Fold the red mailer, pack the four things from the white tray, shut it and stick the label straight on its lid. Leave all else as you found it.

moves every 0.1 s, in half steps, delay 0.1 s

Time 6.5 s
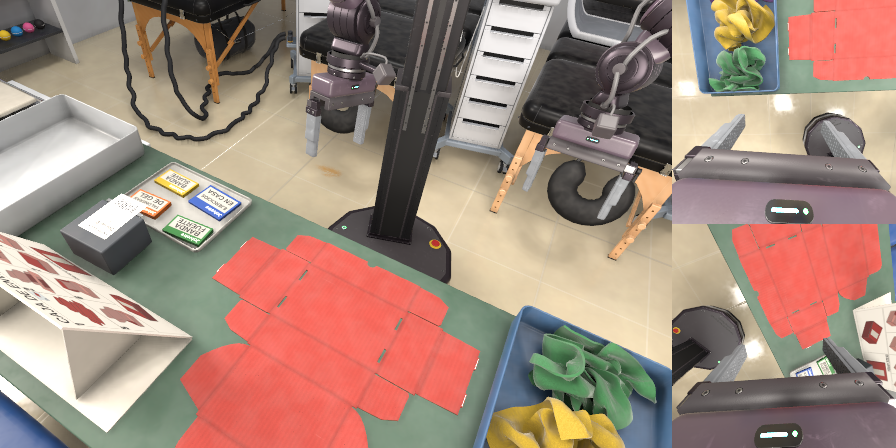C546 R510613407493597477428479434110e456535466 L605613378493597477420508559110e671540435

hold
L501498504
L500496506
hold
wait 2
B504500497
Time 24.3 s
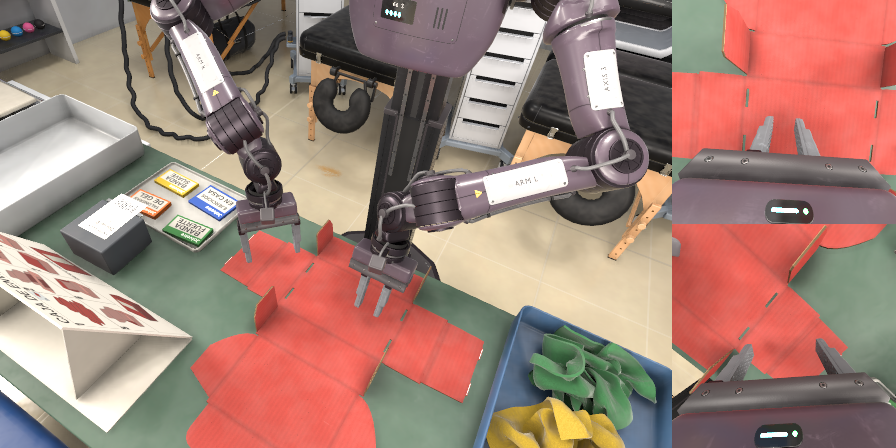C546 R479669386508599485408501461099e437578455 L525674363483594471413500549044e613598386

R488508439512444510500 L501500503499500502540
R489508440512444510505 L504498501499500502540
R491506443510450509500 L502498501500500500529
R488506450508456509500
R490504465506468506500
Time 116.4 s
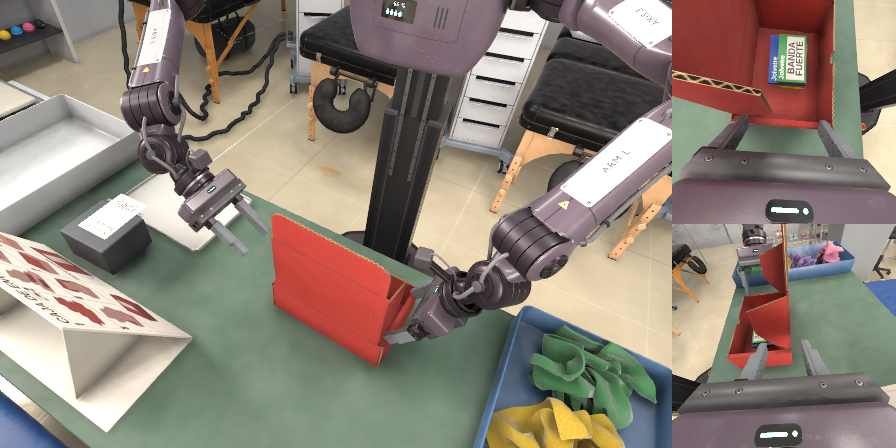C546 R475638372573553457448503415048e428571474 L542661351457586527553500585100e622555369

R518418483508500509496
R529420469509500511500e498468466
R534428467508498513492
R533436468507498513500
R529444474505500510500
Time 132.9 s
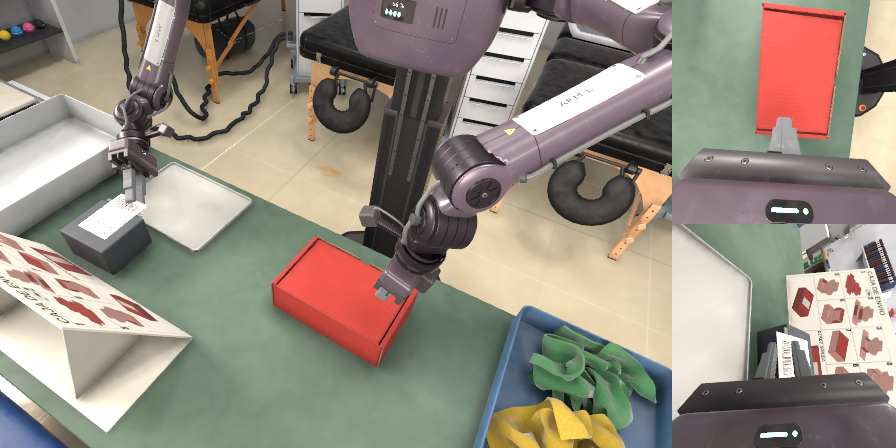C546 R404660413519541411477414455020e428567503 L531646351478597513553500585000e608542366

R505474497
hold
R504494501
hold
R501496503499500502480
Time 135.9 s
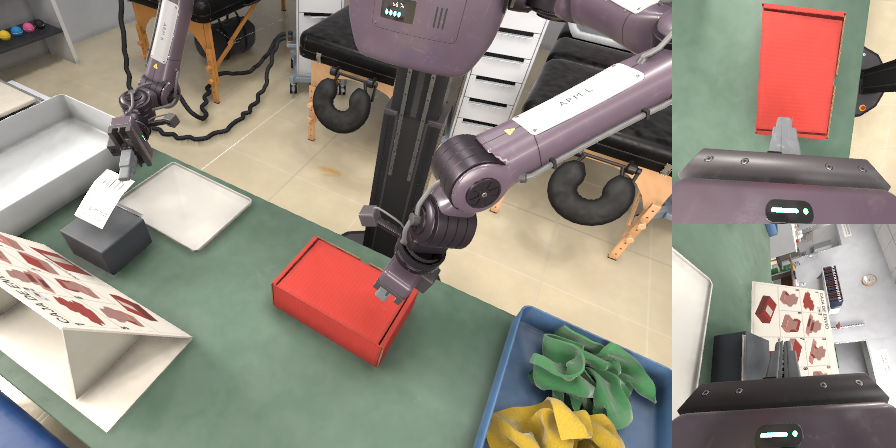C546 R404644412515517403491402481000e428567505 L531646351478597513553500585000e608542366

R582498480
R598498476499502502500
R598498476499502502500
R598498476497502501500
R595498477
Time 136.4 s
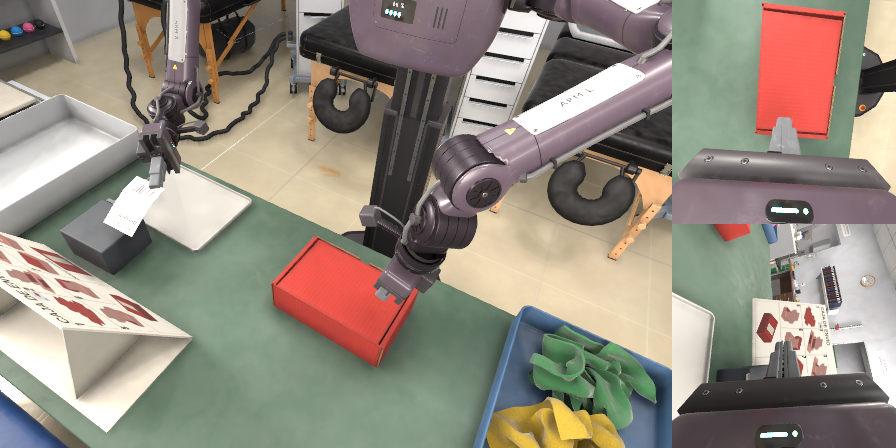C546 R426644406513516402491402483000e428565507 L531646351478597513553500585000e608542366

R595500477499502502500
R596500476e500520481
R596498476497502501500e501526477
R596496476e503532476
R597500478498502499500
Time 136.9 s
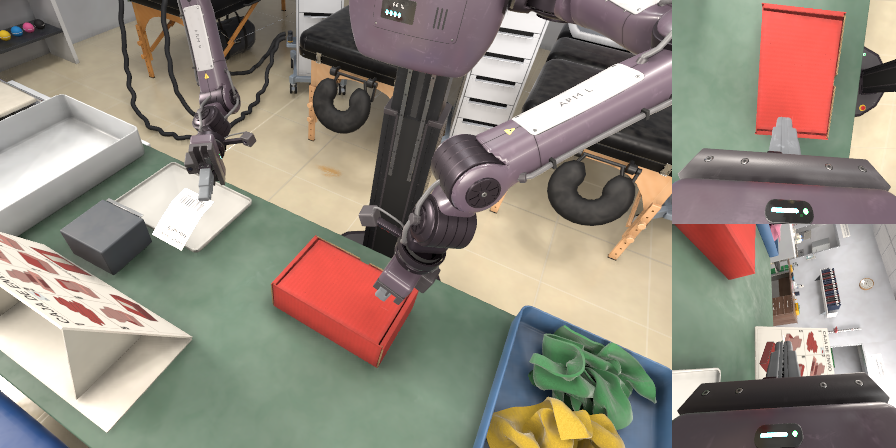C546 R449644400511515402492402484000e429569504 L531646351478597513553500585000e608543366

R595498477
R595498477497502501500
R594498475
R596500476499502502500
R595500477499502502500
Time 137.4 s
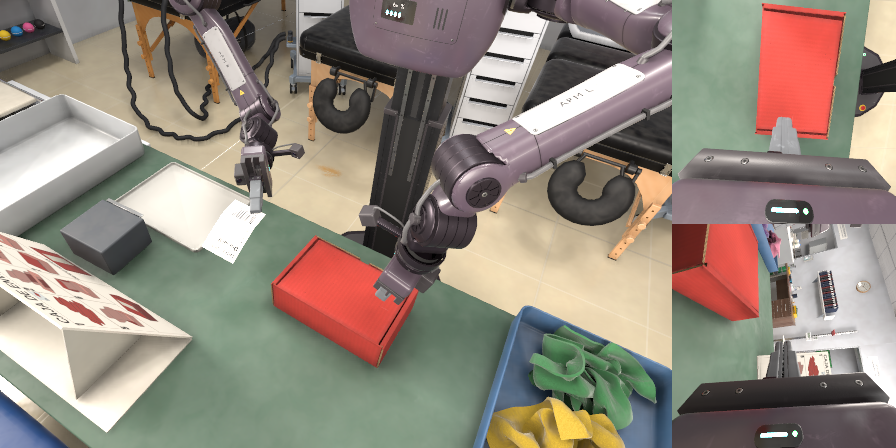C546 R478644392509513401492401486000e433584495 L531646351478597513553500585000e608543366

R595498477498502499500e532558458
R595498477498502499500e540560454
R596500476497502501500e547560456
R594502475e555560459
R591506470499502502500e559556458
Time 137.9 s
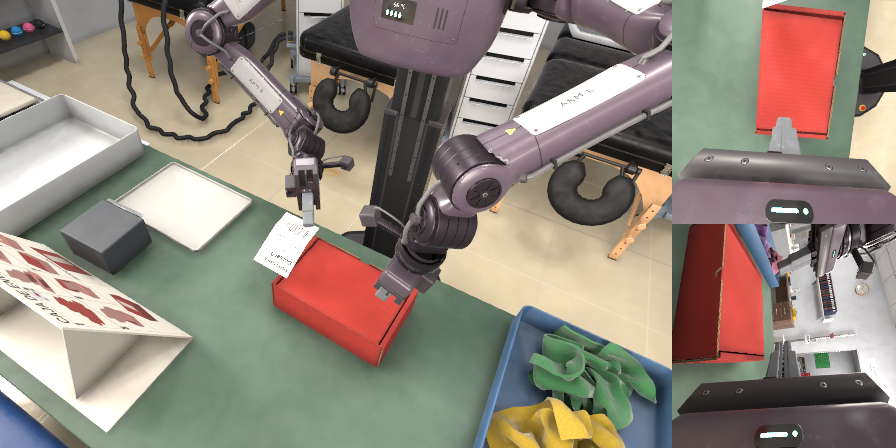C546 R504644385507512401492401488000e445601484 L531646351478597513553500585000e608542366

R586508466e564552457
R577510463e561542460
R563514467e553532464
R543510476
R525504487
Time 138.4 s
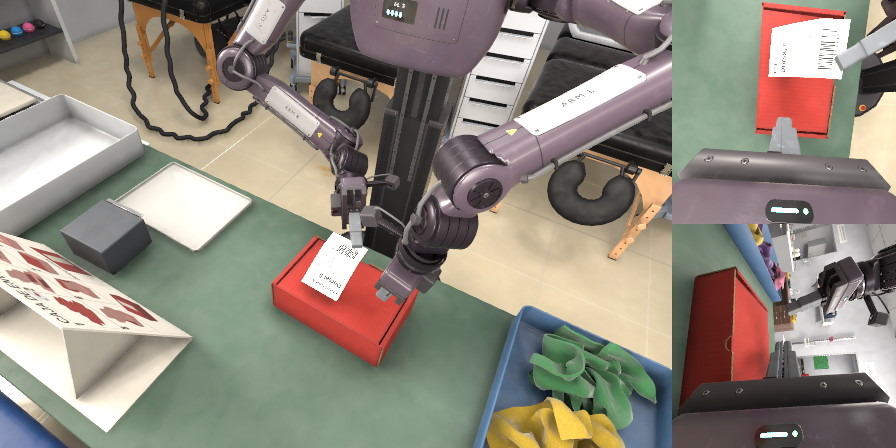C546 R525647375506512401493401488000e460612474 L532646351478597513553500585000e608542366

R511500497
R504500501
hold
hold
hold
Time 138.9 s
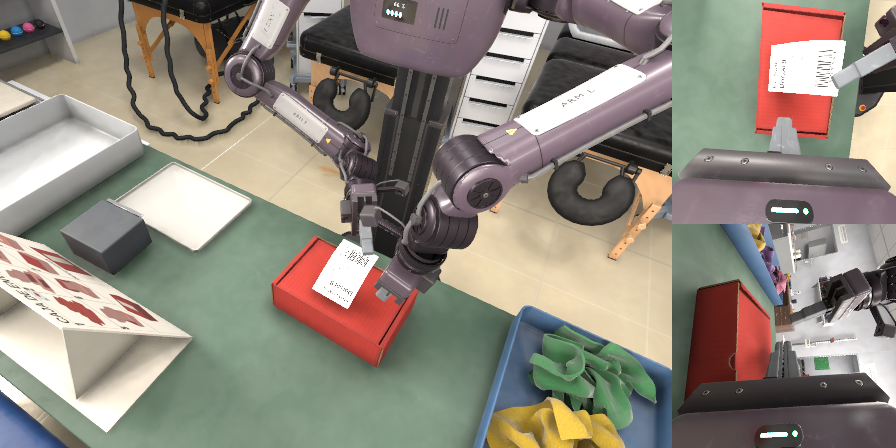C546 R527648373506512401493401488000e462612474 L531646351478597513553500585000e608542366

hold
R499498504
R497500503
R497500503
hold
R501498503
hold
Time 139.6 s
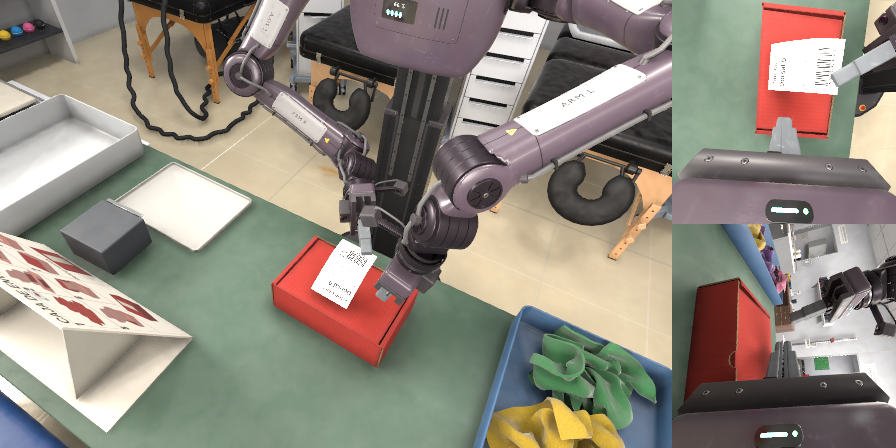C546 R526648374506512401493401488000e461612474 L531646351478597513553500585000e608542366

R501504503 L487502507
R499516502 L462506515
R499522502 L442508519
R497522501 L437510522
R499520504 L438510523500500500500
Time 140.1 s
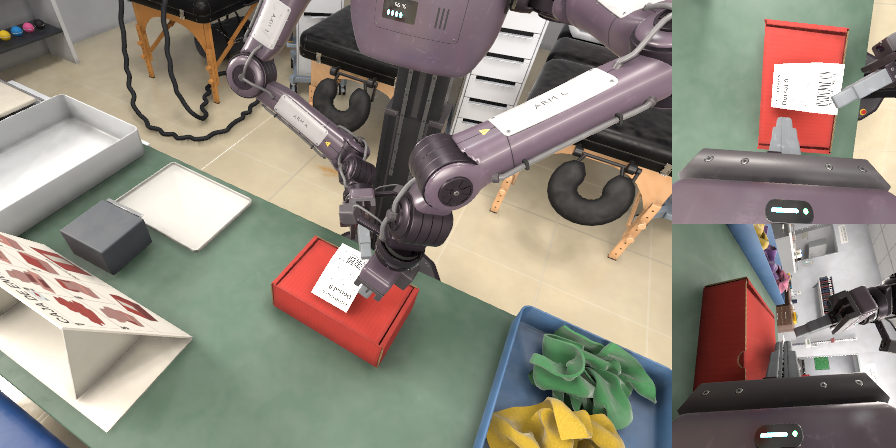C546 R526652374506512401493401488000e463613474 L521648355478597513553500585000e599545366

R501518504 L441508521e440508504
R501518503 L455524517
R502520501 L481552509
R502514501 L499558504
R502506501 L502534501
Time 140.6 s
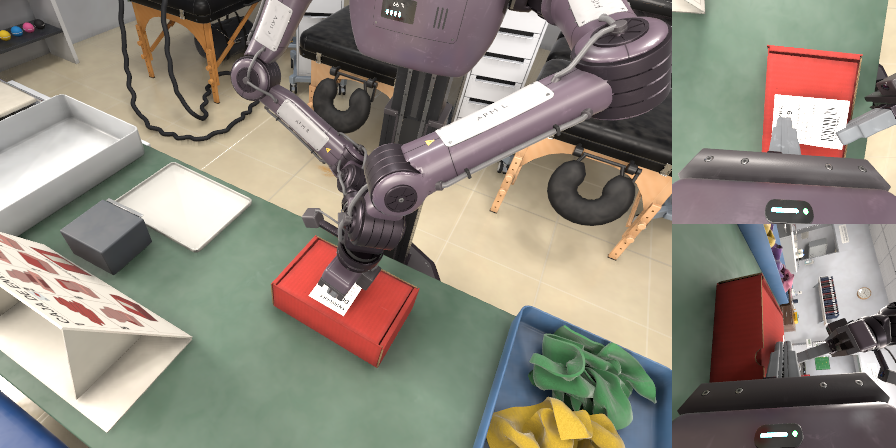C546 R526657374506512401493401488000e465614474 L511659358478597514553500585000e588552367

L502516501
L501512503
R499496502500500500514 L501508503
R499496502500500500509
hold
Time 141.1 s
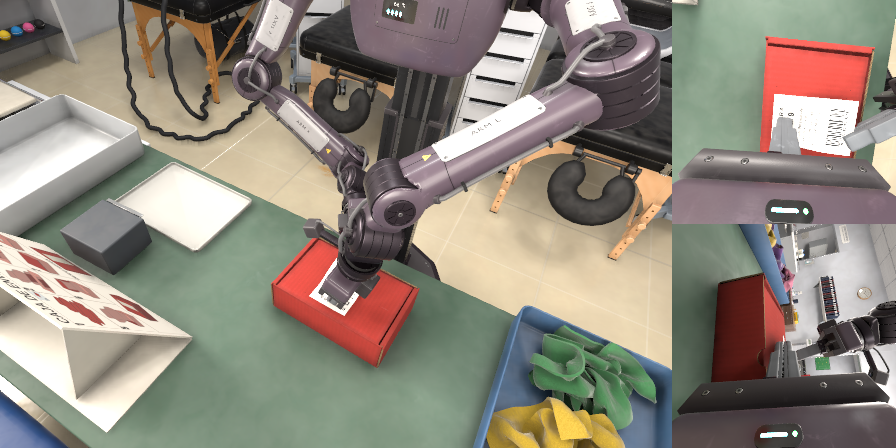C546 R526657374506512401493401488000e465614474 L511661358478597513553500585000e588553367

R501496503
R498494512
R497492529
R498494541 L501498504
R499496544 L504486508
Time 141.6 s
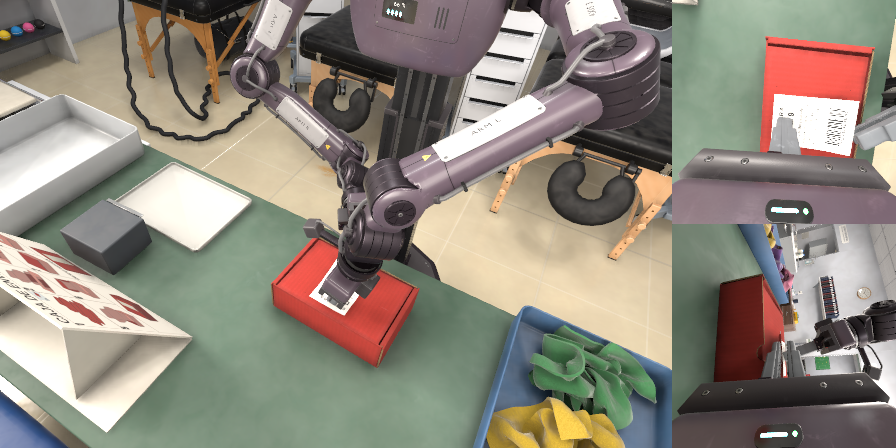C546 R526656379506512401493401487008e464614477 L511661358478597513553500585000e588553367

R492490552498500499519e481492521 L514480523
R480480569e465484531 L531486549
R471474585500500500540e457476543 L532504552
R467472590500500500540e458472560 L516520528
R472478569498500499529e471478558 L504524508
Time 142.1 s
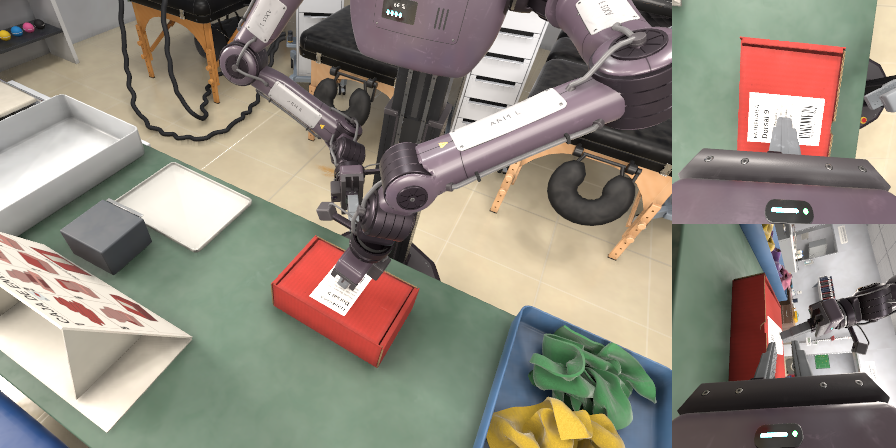C546 R520651399506512401493401487035e455609489 L517661366478597513553500585000e594553366

R486490531
L500500500
L503486505
L514480523
L532486552e528488496
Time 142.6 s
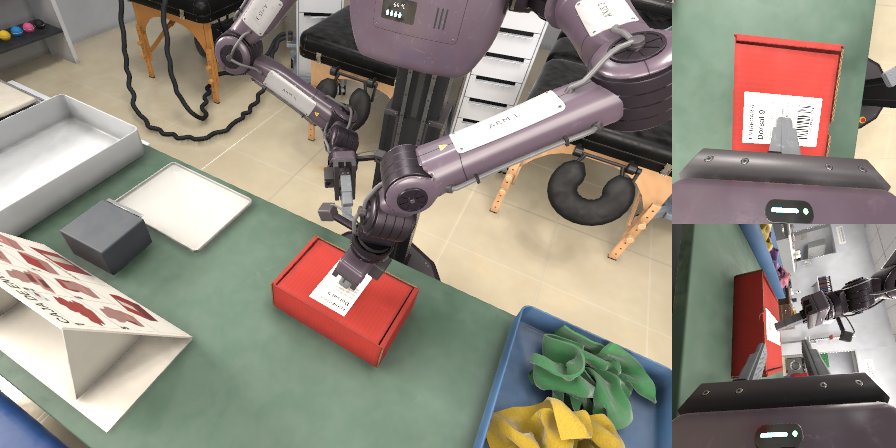C546 R518650402506512401492401488050e453608492 L518659368478597513553500585000e596552366

L535504555
L516520528
L504524508
hold
hold
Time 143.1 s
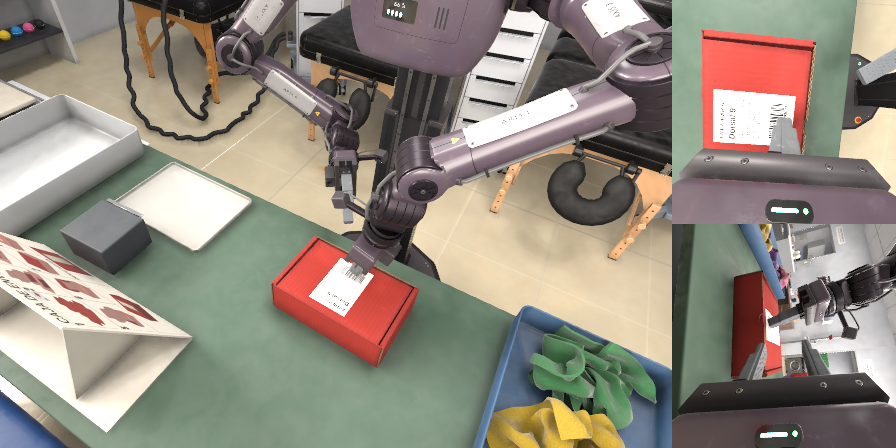C546 R518650403506511401492401488050e453608493 L522662375478597513553500585000e599553366

hold
hold
L514472494500500500514
L531440489500500500519
L555436479
L577454474500500500533e573462508
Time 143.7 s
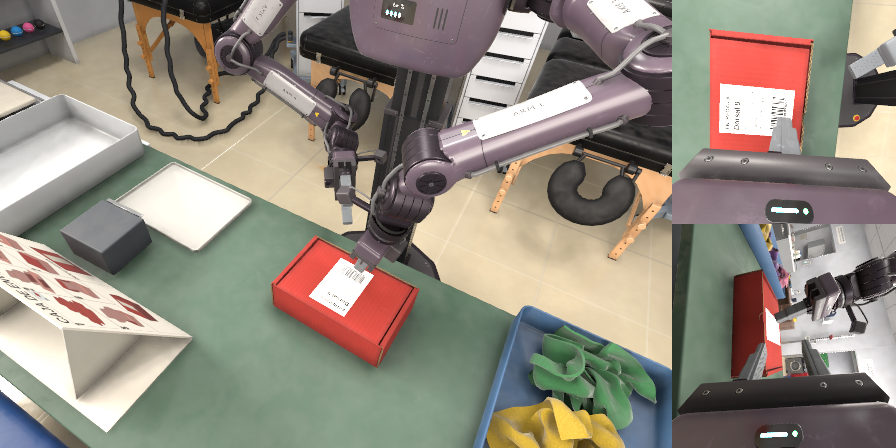C546 R518650402506511401492401488050e453608492 L526654373478597513553500585000e608547366

R503498503 L585462470
L583462469502500501525
L583464469
L580464471501500498513
L574468473
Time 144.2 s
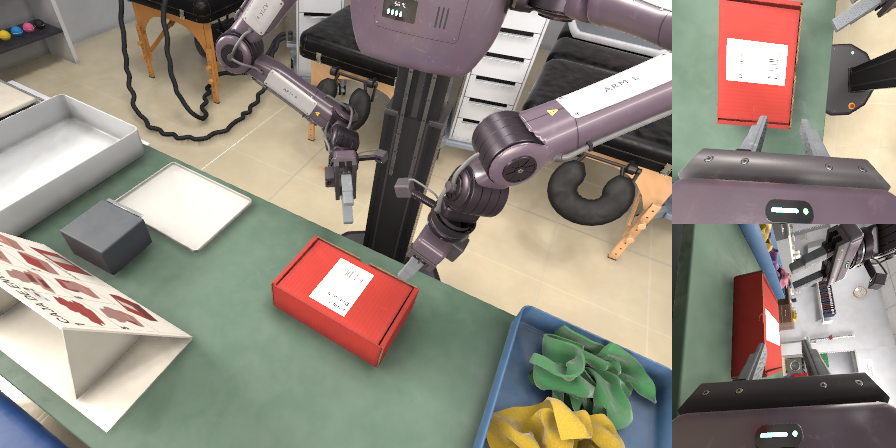C546 R518650402506511401492401488050e453607492 L549643364478596514552500585053e631540372

L561472479
L545480485
L526488491e522506511
L511494497
hold
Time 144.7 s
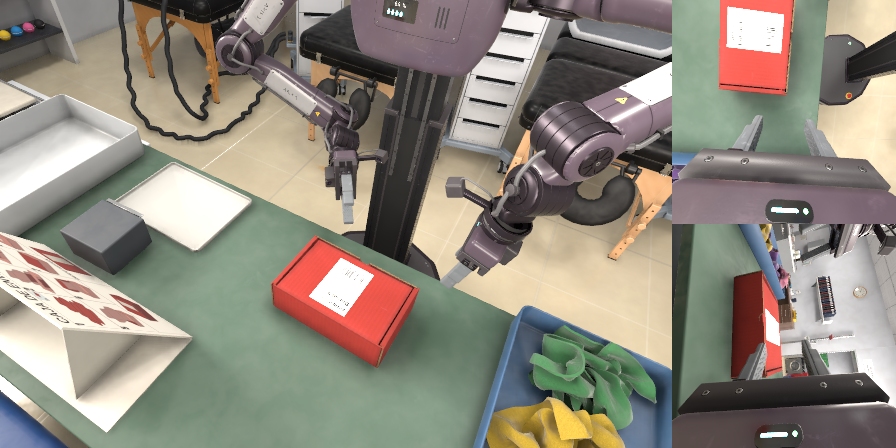C546 R518650402506511401492401488050e453608493 L562638359478597514552500585059e639539377

hold
hold
hold
hold
hold
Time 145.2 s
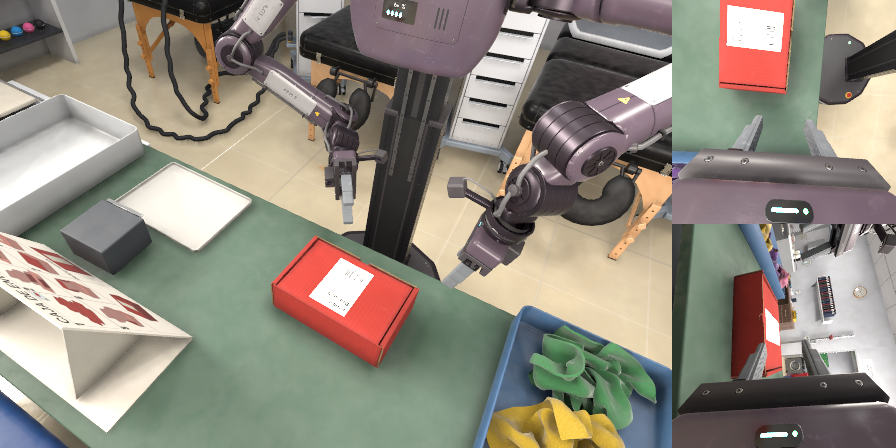C546 R518650402506511401492401488050e453608493 L562638359478597514552500585059e640540377

hold
hold
hold
hold
hold
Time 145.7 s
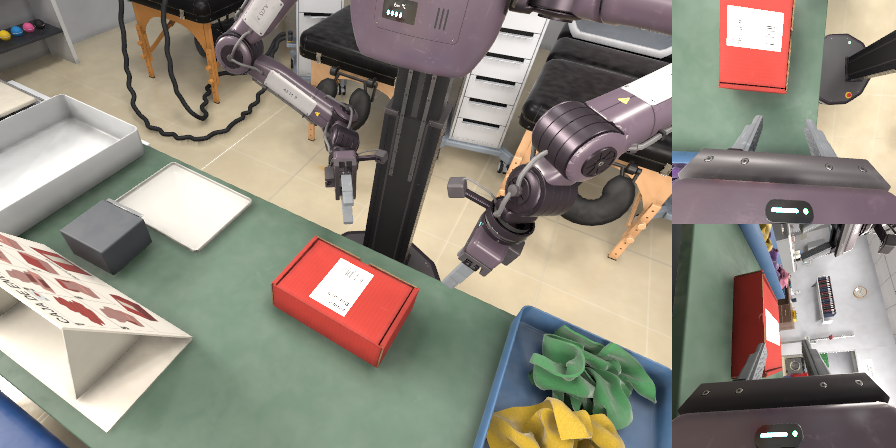C546 R518650402506511401492401488050e453608493 L562638359478597514552500585059e640540377

done
